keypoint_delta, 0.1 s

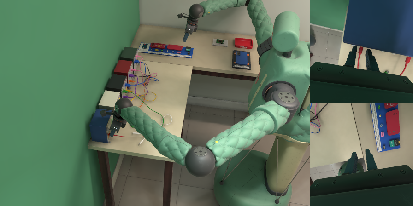R 208 1166 1872, -26 97 5, 19 0 98, 23. L -209 1308 1180, -34 94 6, 19 0 98, 25. Base. Camera 1366, 1 68 73, 100 -1 0

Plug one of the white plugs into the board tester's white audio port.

R501500500 L521489504494500488507500486 B500500500
